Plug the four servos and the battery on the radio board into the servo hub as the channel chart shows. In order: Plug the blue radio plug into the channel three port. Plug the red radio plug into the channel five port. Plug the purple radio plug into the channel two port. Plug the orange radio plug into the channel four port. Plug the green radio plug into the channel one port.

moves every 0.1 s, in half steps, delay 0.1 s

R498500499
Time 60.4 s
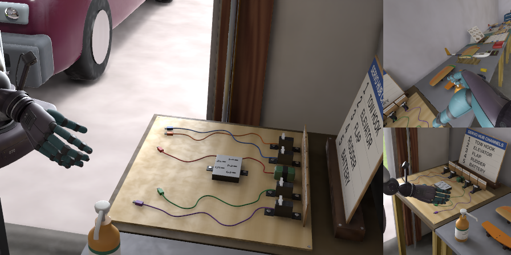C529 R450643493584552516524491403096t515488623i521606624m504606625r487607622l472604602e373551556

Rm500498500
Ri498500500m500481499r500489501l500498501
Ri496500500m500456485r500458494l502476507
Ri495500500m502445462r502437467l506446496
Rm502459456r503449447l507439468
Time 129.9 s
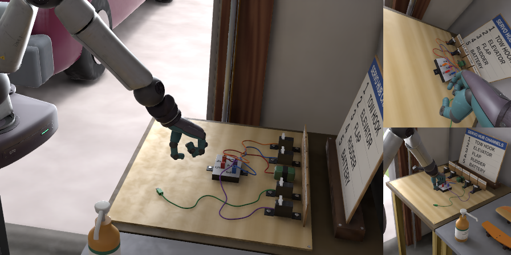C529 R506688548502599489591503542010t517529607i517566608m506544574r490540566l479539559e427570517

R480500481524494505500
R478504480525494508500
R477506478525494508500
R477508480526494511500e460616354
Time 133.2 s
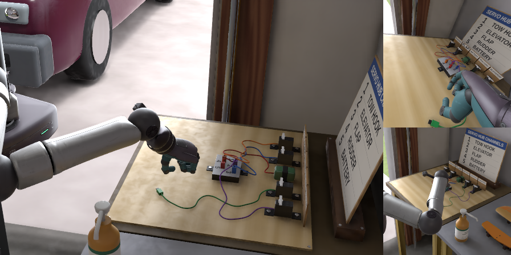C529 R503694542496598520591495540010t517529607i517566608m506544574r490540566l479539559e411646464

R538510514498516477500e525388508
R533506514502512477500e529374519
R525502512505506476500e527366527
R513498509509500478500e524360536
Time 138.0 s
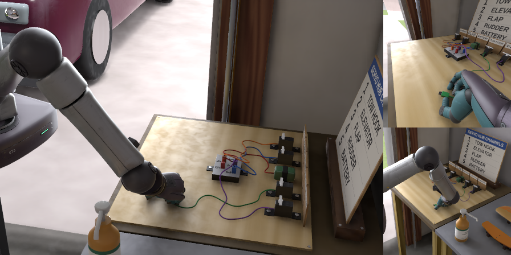C529 R490708534475585546588499548011t518529606i518565607m506544574r490540566l479539559e430593489

hold
hold
Rt499503500i500495500
Ri500495500
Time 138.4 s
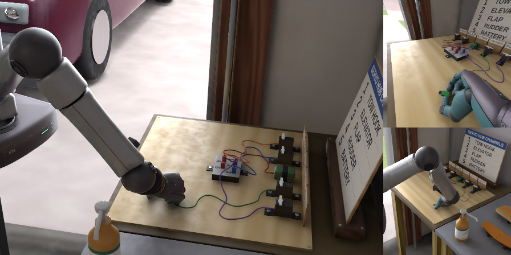C529 R490708534476585547588499548005t518532606i518561608m506544574r490540566l479539559e430593489

Rt499502500
Rt499501499i500497499
Rt500510495i502490495m500500498r500501498l500501498
Rt501517491i503484490m500500497r500500497
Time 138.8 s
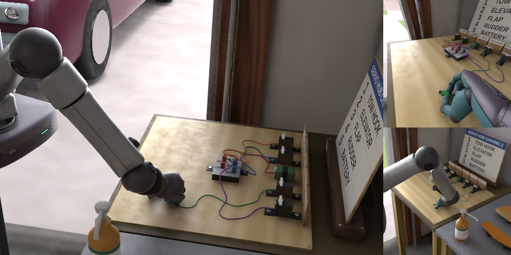C529 R490708534476585546588499547001t518534606i519557607m506544574r490540566l479539559e430593489

Rt502520489i504482488m500500497l501500497
Ri504481488m500500497r500500497l501500498
Rm500500497r500500497l501500498
Rt502520488m500500497r500500497l500500498
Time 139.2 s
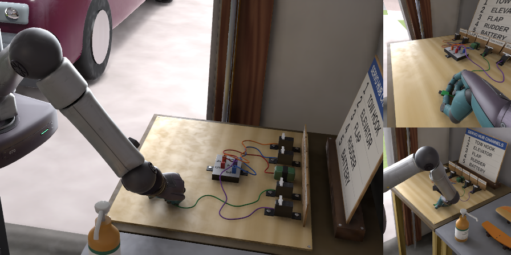C529 R490708534475585546588499548001t519534606i519557607m506544570r490540562l479540556e430593489

Rm500500497r500500497l500500498
hold
Rm500500497r500501497l500501498
hold
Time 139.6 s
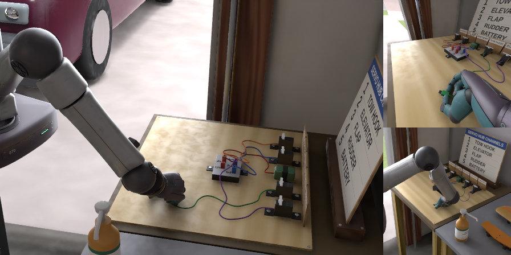C529 R490708534475585547588499548001t519534606i519557608m506544566r491541558l479540553e430594489

Rm499497502l500500498
Rm499498505
Rm500499505
Rm500499505
Rm500498504
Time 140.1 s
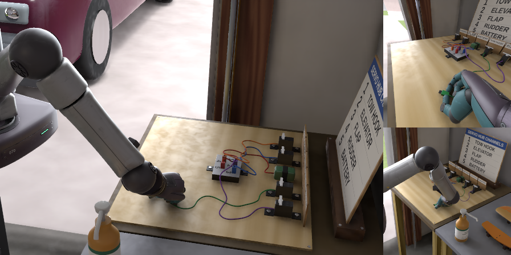C529 R490708534475585547588499548000t519534606i519557608m506542570r491541557l479540551e430594489

Rm500498504
Rm500498504
hold
hold
hold
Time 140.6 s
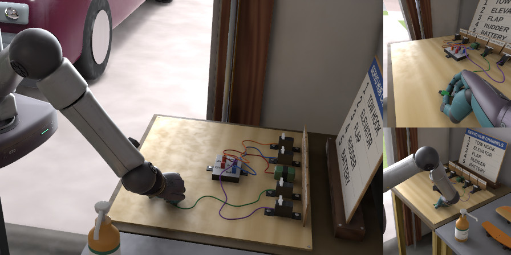C529 R490708534475585547588499548000t519534606i519557608m506538576r491541557l479540551e430594489

R496490500
R499472502498500499500
R515450514488496488500
R534432530475492474500
R551430545459490462500
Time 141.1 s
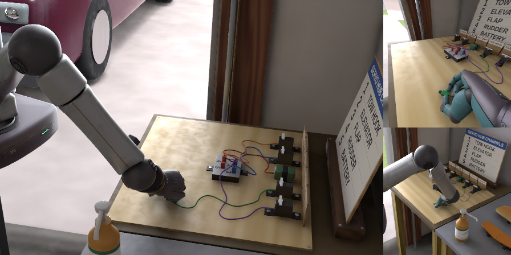C529 R492702535479588542587497549000t519534606i518557608m506538576r491541557l479540551e428588492

R559434556448490457500
R563442558440494455500
R563450558435498455500
R560456554432504458500
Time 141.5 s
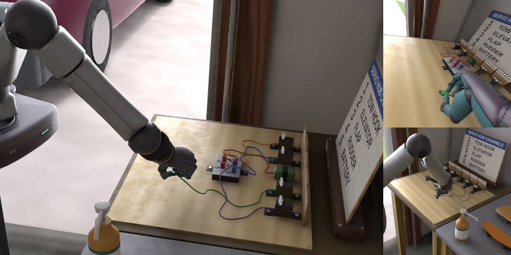C529 R502695542496598518584493554000t519534607i518557608m506538576r491541557l479540551e426578502

R557462552431508459500
R555468551431514464500e533462628
R554474549430520466500
R555478547430528470500
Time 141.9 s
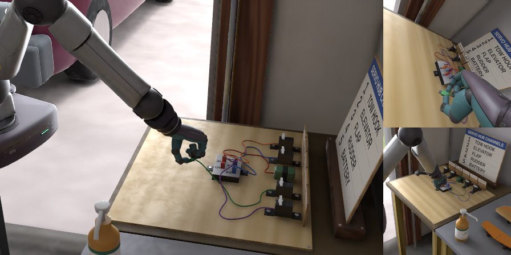C529 R512689549517597481585496552000t519534607i518557608m506538576r491541557l479540551e431572519

R555482547430532475500
R555486547431540482500e561532657
R553492546433546487500
R552498548437552492500
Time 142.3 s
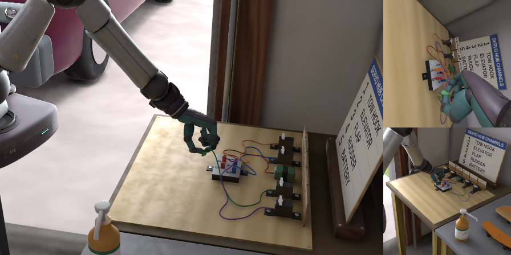C529 R523686555521578441594501534000t519534606i518557608m506538576r491541557l479540551e440575543

R555504551443556494500
R561512557449558495500
R568518560458560495500
R567526559469550496500
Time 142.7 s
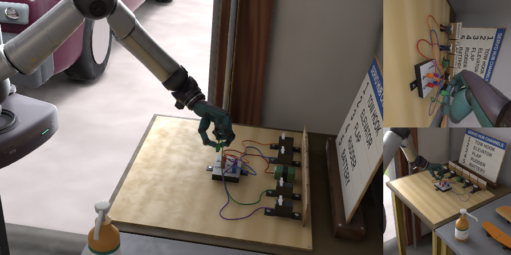C529 R531685562504559420600504508000t519534606i518557608m506538576r491541557l479540551e452592562

R560532554480540495500
R540538537489524495500
R523540522
R509532509
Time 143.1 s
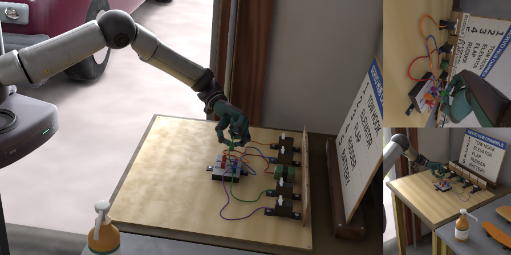C529 R540690570487550414599502486000t519534606i518557608m506538576r491541557l479540551e458612573

hold
hold
hold
hold
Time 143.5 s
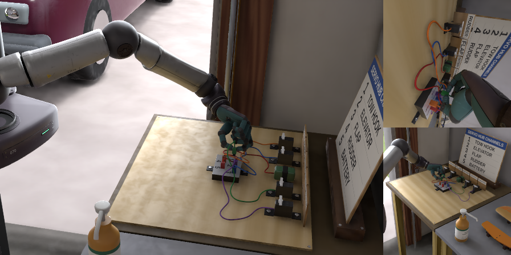C529 R541694570487550414599501486000t519534606i518557608m506538576r491541557l479540551e459615574

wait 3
R496498498
hold
hold
R496502498499496502500
R495508497501492503500
R495512497
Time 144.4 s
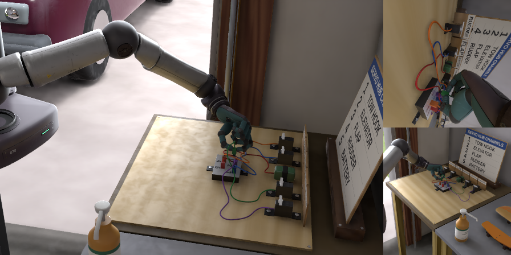C529 R540695570489550414599502488000t519534606i518557608m506538576r491541557l479540551e459615574

R495514496
R497512496
R499508497
R501502498
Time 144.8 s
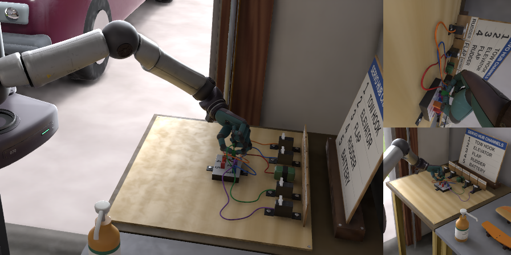C529 R540696570490550414599502489000t519534606i518557608m506538576r491541557l479540551e459615574

R504500497
R506498496
R508498497
hold
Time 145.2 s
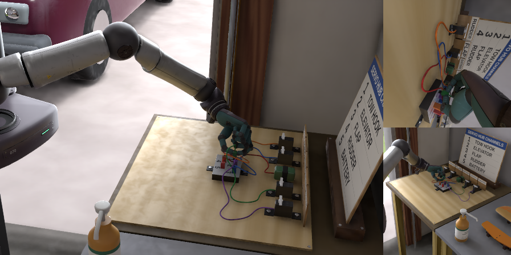C529 R542697570490550414599502489000t519534606i518557608m506538576r491541557l479540551e460616573

R503498499
R501498498
hold
R499500497
